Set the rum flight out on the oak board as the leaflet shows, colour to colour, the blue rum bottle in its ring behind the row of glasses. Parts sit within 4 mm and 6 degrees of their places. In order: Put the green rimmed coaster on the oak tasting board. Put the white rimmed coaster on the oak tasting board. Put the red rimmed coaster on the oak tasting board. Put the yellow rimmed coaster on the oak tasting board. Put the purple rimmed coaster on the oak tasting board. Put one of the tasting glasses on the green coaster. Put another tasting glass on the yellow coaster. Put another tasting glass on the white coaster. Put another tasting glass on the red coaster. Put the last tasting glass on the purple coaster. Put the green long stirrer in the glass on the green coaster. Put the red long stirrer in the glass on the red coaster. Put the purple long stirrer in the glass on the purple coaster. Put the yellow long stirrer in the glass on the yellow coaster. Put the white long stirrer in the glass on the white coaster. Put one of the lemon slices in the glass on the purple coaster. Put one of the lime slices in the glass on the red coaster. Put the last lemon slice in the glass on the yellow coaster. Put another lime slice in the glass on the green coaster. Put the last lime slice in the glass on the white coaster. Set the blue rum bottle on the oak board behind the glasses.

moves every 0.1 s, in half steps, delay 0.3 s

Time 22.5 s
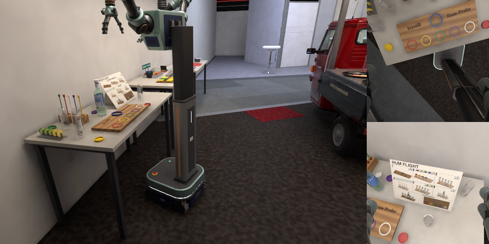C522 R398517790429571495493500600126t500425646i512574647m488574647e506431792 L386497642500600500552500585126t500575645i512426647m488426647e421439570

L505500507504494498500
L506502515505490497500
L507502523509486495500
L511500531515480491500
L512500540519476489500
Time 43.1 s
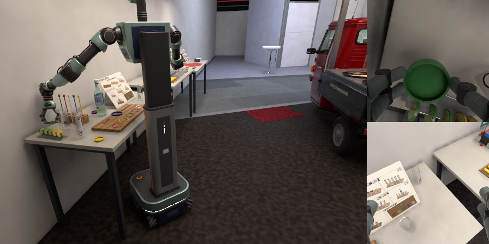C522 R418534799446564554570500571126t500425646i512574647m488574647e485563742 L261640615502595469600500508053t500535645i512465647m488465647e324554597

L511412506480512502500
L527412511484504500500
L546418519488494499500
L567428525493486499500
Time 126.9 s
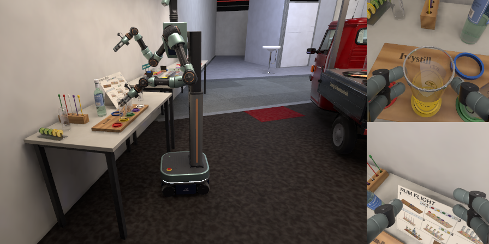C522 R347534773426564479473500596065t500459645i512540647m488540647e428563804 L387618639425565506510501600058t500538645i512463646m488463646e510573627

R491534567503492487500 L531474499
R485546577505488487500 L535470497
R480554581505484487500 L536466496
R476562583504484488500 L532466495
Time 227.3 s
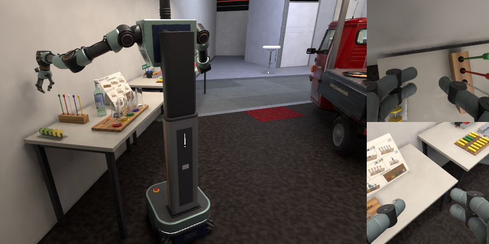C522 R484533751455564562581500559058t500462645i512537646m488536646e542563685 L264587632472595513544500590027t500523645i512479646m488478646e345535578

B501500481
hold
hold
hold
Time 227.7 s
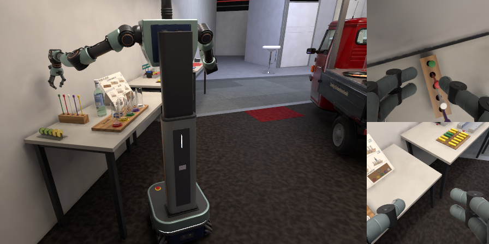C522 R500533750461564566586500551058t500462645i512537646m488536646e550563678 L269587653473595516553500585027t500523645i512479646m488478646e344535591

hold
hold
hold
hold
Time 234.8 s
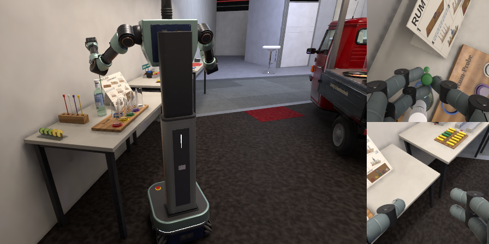C522 R500534750461564566586500551058t500462645i512537646m488536646e550563678 L332571702497595531600500508003t500512645i512487647m488496645e360552619

L579474432498530499500
L579466438500530497500
L582460440500530497500
L582458444500530497500
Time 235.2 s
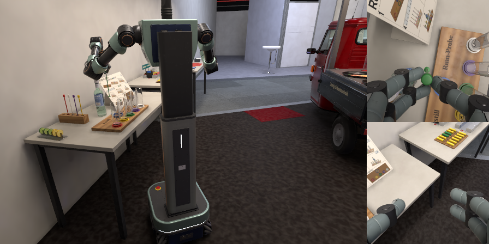C522 R500533750461564566586500551058t500462645i512537646m488536646e550563678 L349568688503595531599501487003t500512645i512487647m488496645e356553602

L582456444498532499500
L580456446498532499500
L583456448500532497500
L581462452500532497500
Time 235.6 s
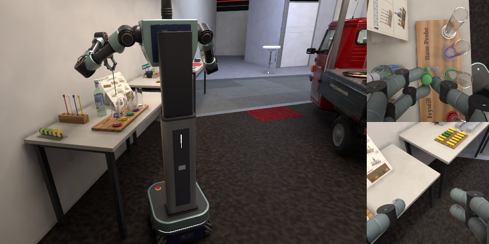C522 R500533750461564566586500551058t500462645i512537646m488536646e550563678 L367559676511595530593501464003t500512645i512487647m488496645e349545592

L572474457498528499500
L558486464498522499500
L538502477498516499500
L521512486
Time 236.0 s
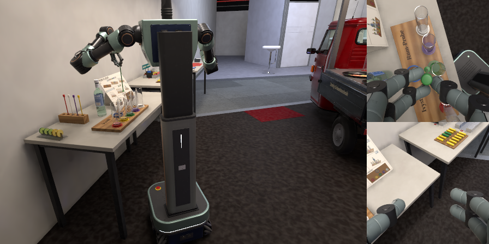C522 R500533750461564566586500551058t500462645i512537646m488536646e550563678 L384552666517595526583500444003t500512645i512487647m488496645e347542592

L508510493501504498500
L504502495501502498500
L501498496
hold
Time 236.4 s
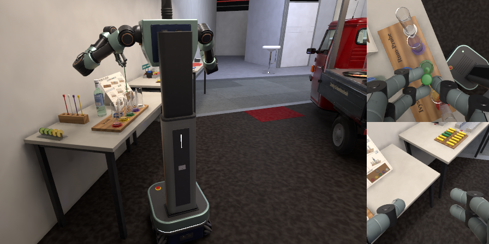C522 R500534750461564566586500551058t500462645i512537646m488536646e550563678 L390554663520595525578500438003t500512645i512487647m488496645e348544591

hold
L498508499
L498516499503500500500
L500520497
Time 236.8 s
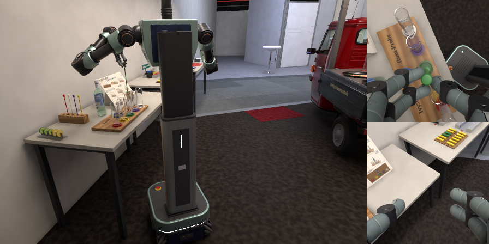C522 R500533750461564566586500550058t500462645i512537646m488536646e550563678 L390554663520595524578500438003t500512645i512487647m488496645e348543591

L499520494
L501522496
L501526498
L501538498
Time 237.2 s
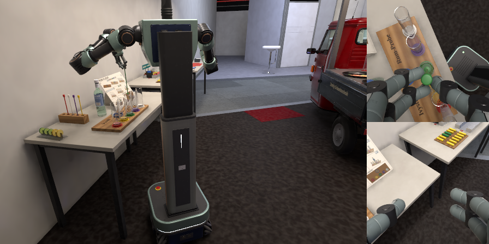C522 R500533750461564566586500551058t500462645i512537646m488536646e550563678 L389558663520595526578500437003t500512645i512487647m488496645e347541586

L501552498
L501566496
L501576496
L499580494
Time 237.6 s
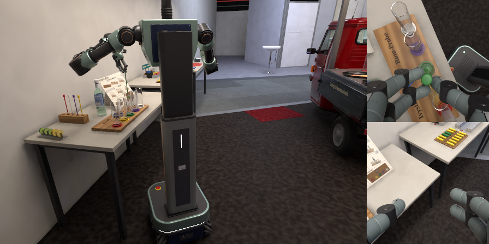C522 R500534750461564566586500551058t500462645i512537646m488536646e550563678 L389567664520595525578500438003t500512645i512487647m488496645e349544582

L498578493
L499568492
L499554494
L501538496
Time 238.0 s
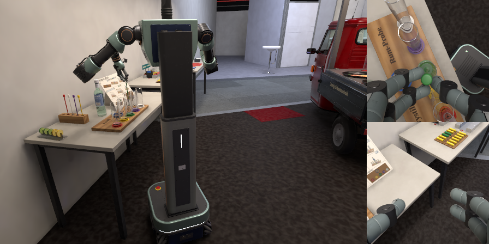C522 R500533750461564566586500551058t500462645i512537646m488536646e550563678 L389584663521595525578500437003t500512645i512487647m488496645e358554575

L500524497
L500514497
L500512497
L501506498
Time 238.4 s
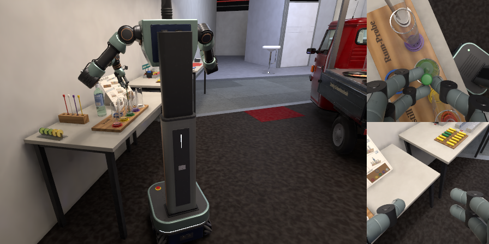C522 R500533750461564566586500551058t500462645i512537646m488536646e550563678 L389594662520594526578500437003t500512645i512487647m488496645e364559572

Lt500498499i500504498
L501500498t500499500i500501500
Lt500501500i500499500m500499500
L500500497t500502500i500498500m500497500
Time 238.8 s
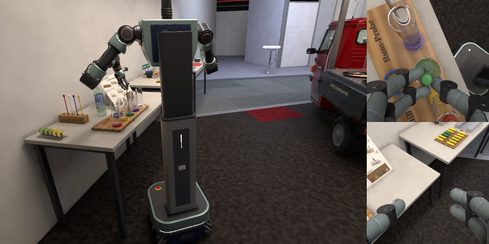C522 R500533750461564566586500551058t500462645i512537646m488536646e550563678 L389595662520595526578500437003t500512645i512487647m488496645e365561571

Lt500504500i500496500m500496500
Lt500505500i500495500m500495500
Lt500508500i500493500m500487501
Lt500506500i500496499m500488501
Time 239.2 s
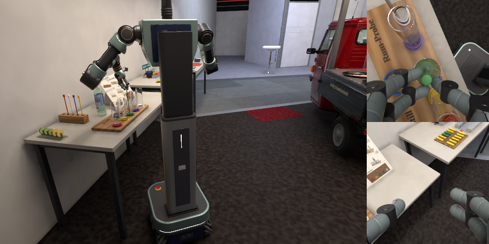C522 R500533750461564566586500551058t500462645i512537646m488536646e550563678 L389596662520595526578500438007t500514645i512485647m488494645e365561571

Lm500490501
hold
L500498497
hold
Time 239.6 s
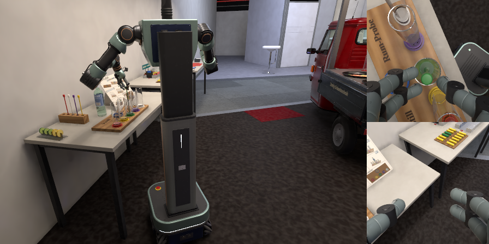C522 R500533750461564566586500551058t500462645i512537646m488536646e550563678 L389596662520595526578500438023t500521645i512480646m488483646e365561571

Li500501500m500499500
hold
hold
hold
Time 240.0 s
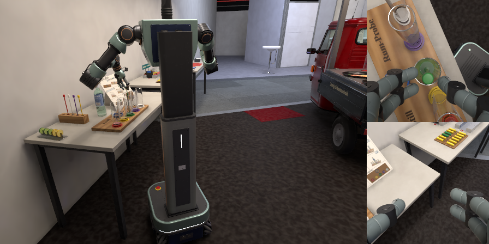C522 R500533750461564566586500551058t500462645i512537646m488536646e550563678 L389596662520595526578500438024t500521645i512479646m488481646e365561571

L497486495
L492470491t500502500i500498500m500498500
L489460491500498500500
L487456497500496500500
L480458515501490498500
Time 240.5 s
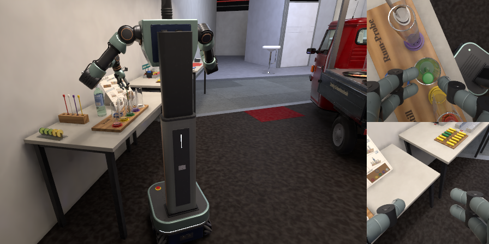C522 R500533750461564566586500551058t500462645i512537646m488536646e550563678 L388594662520595525578500438024t500521645i512480646m488480646e360555571

L470462535502482497500
L458460554505474497500
L448456566507468498500
L437456570504464498500
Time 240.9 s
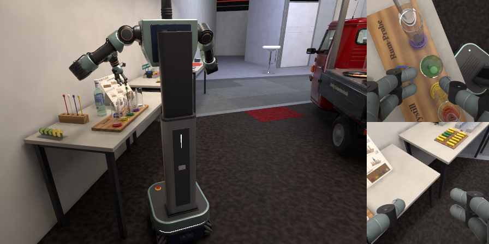C522 R500533750461564566586500550058t500462645i512537646m488536646e550563678 L384585664519594527582500442028t500523645i512478646m488478646e353547574

L433460569503462500500
L428464566503462500500
L423468559502462501500
L414474552499460502500
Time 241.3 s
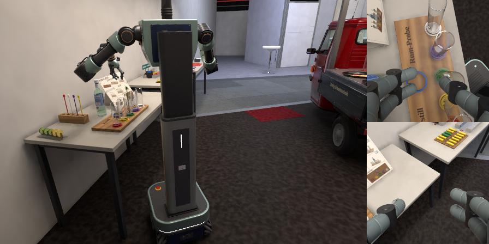C522 R500533750461564566586500550058t500462645i512537646m488536646e550563678 L371576679514593534593499464028t500523645i512478646m488478646e356555589

L408482543498462503500
L403492530495462503500
L398500520493462502500
L397506506492464501500
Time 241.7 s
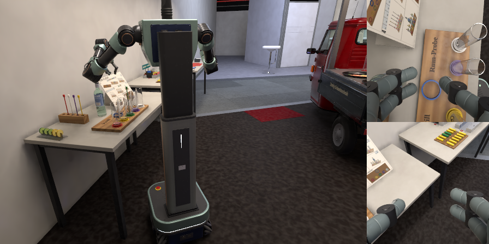C522 R500533750461564566586500550058t500462645i512537646m488536646e550563678 L353570692504593536600499492028t500523645i512478646m488478646e358556604

L395512494492464501500
L396518480492464501500
L397524466493464499500
L405526453494462501500
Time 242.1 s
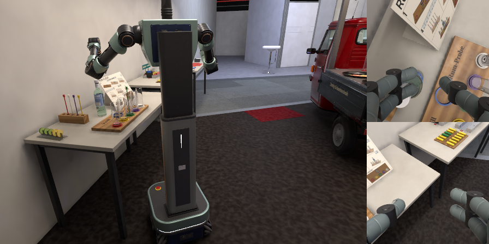C522 R500533750461564566586500550058t500462645i512537646m488536646e550563678 L331571695495595530598499519028t500523645i512478646m488478646e357552611

L410528443496462499500
L419530434497462500500
L427530431500464503500
L431532423502464504500
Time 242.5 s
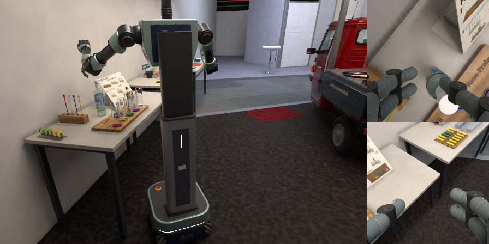C522 R500533750461564566586500551058t500462645i512537646m488536646e550563678 L309577688489597523589500545028t500523645i512478646m488478646e352546608

L437532418503462502500
L443532414503462502500
L447530418502466504500
L455530424503468505500
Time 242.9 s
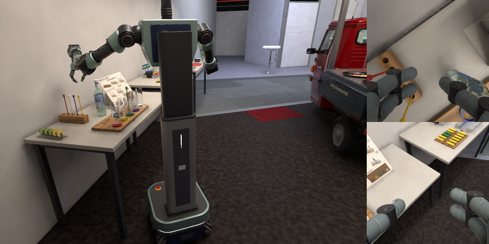C522 R500533750461564566586500551058t500462645i512537646m488536646e550563678 L293584672483597519573500568028t500523645i512478646m488478646e347542595

L465526437503474505500
L477522454502482504500
L487516472500488503500
L495508486
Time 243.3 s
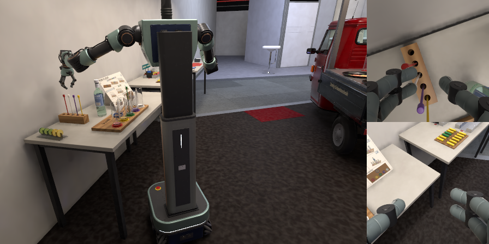C522 R500533750461564566586500551058t500462645i512537646m488536646e550563678 L281591656476596516554500584028t500523645i512478646m488478646e345535583

L501500496
hold
hold
hold
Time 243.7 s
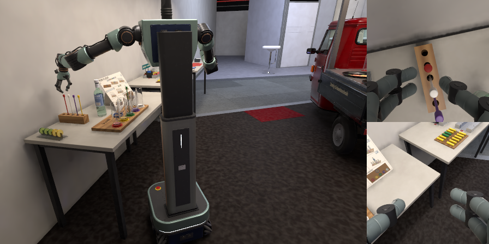C522 R500533750461564566586500551058t500462645i512537646m488536646e550563678 L278595651473595514548500588028t500523645i512478646m488478646e345535581

hold
L504496498
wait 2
L503510500
L502524501503500500500
L496534502
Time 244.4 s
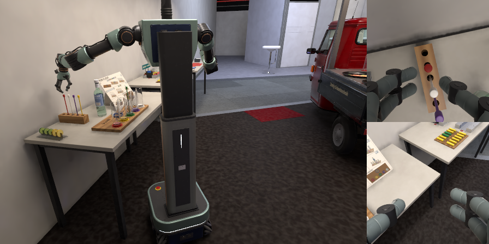C522 R500533750461564566586500551058t500462645i512537646m488536646e550563678 L278595651473595514548501588028t500523645i512478646m488478646e345535581

L492536504t500496500i500503500m500504500
L493530505t500495500i500504500
L496520502t500495500m500504500
L500508500t500495500i500504500m500505500
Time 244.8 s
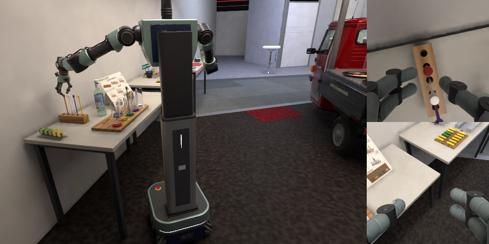C522 R500533750461564566586500551058t500462645i512537646m488536646e550563678 L277602651474595515548499588027t500523645i512479646m488479646e347540584

Lt500495500i500504500
Lt500495500i500504500m500505500
L502498497t500495500i500504500m500505500
Lt500495500i500504500m500505500
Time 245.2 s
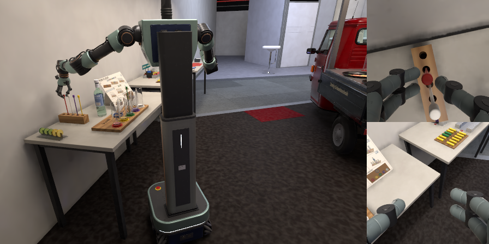C522 R500533750461564566586500551058t500462645i512537646m488536646e550563678 L276605652473595515548499588015t500516645i512483646m488484646e348542587

Lt500495500i500504500m500505500
Lt500501500i500499500m500505500
Lm500505500
Lm500505500
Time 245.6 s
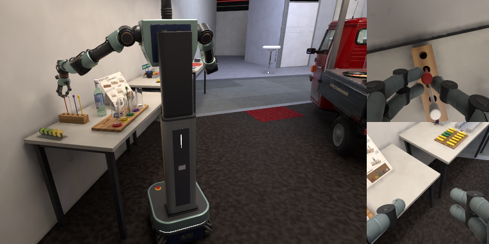C522 R500533750461564566586500550058t500462645i512537646m488536646e550563678 L276605652473595515548499588007t500512646i512486647m488489647e348542587

Lt500495498i500503499m500501499
Li500504499
hold
L504494498i500504499
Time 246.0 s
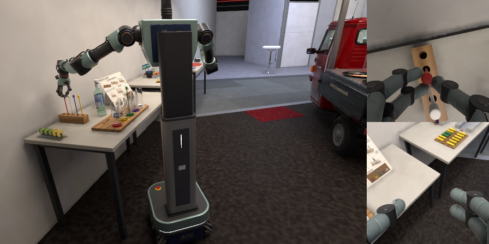C522 R500533750461564566586500551058t500462645i512537646m488536646e550563678 L276605652473595515548499588006t500513646i512485647m488494646e348542587

L504484498
L504474498i500505499
L504466498
L502458497
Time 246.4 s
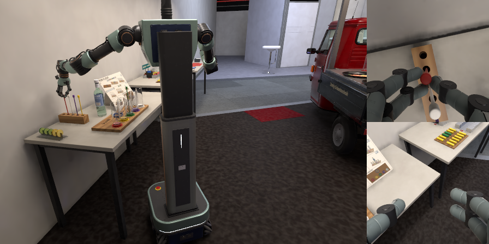C522 R500533750461564566586500551058t500462645i512537646m488536646e550563678 L276604652473595515548499588004t500511645i512485647m488493646e348542586

L504452498
L501448498
L500444503
L498442506
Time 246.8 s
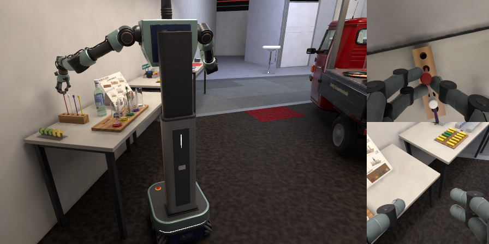C522 R500533750461564566586500551058t500462645i512537646m488536646e550563678 L276596652473595515548499588004t500511645i512486647m488493646e346537584

L491436518
L484428530500498500500
L483416535
L485404532
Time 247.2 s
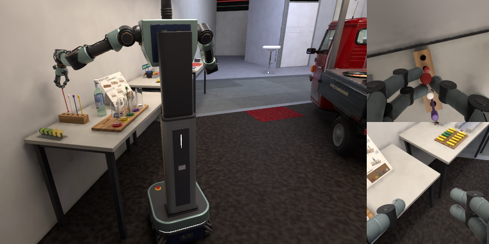C522 R500533750461564566586500550058t500462645i512537646m488536646e550563678 L275584654473595515548499588004t500511645i512486647m488493646e344534586

L493396515
L504396495
L513394477
L520402468
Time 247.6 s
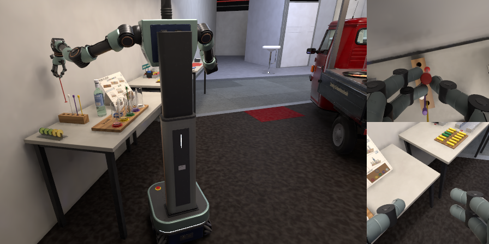C522 R499534750461564566586500550058t500462645i512537646m488536646e550563678 L271565661474595515547499588004t500511645i512486647m488493646e343531600

L521414466
L521432470
L517452478500502500500
L512468484
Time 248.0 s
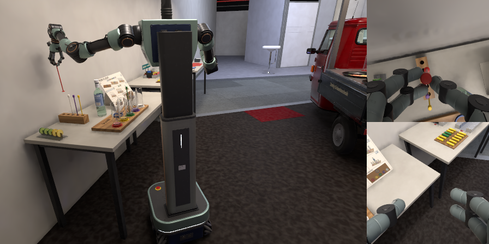C522 R500533750461564566586500550058t500462645i512537646m488536646e550563678 L274544655473595515547499588004t500511645i512486647m488493646e340523596

L507484491
hold
hold
hold
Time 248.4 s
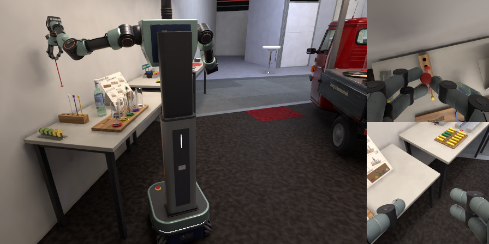C522 R500533750461564566586500550058t500462645i512537646m488536646e550563678 L276537652473595515548500588004t500511645i512486647m488493646e340520593

L505496497
B497501500
B488504500
L502498494500500500500 B476508499
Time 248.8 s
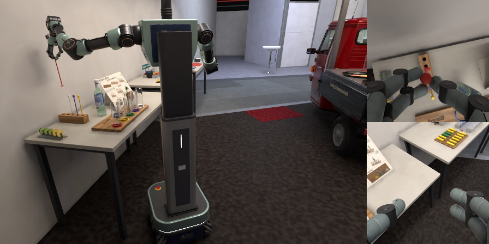C522 R500533750461564566586500551058t500462645i512537646m488536646e550563678 L276537652473595515548499588004t500511645i512486647m488493646e340520593

B463512499
B453514500
B446517500
B443518499
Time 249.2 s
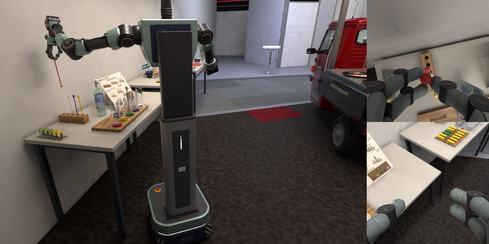C522 R500534742461565566586500550058t500462645i512537646m488536646e551563668 L276537645473595514548500588004t500511645i512486647m488493646e339520582

B441519499
B444518499
B450516499
B456514499
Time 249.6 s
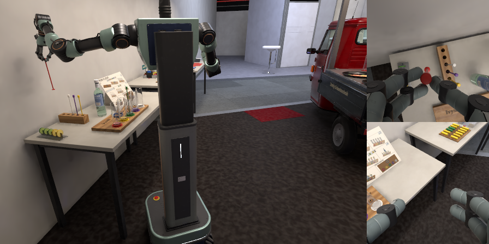C522 R500533713462564566586500550058t500462645i512537646m488536646e550563642 L276536616473595515548499588004t500511645i512486647m488493646e339520557

B468510500
B478507500
hold
hold
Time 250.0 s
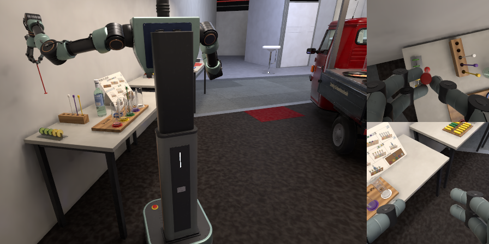C522 R500533693462564567587500550058t500462645i512537646m488536646e550563622 L276536596473595516548499588004t500511645i512486647m488493646e339520539

hold
hold
hold
hold
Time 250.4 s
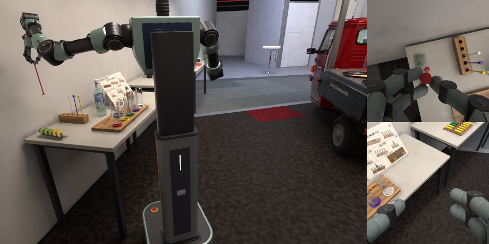C522 R500534692462564566587500550058t500462645i512537646m488536646e550563620 L276537596473595515548500588004t500511645i512486647m488493646e339520536

hold
hold
hold
L505498504
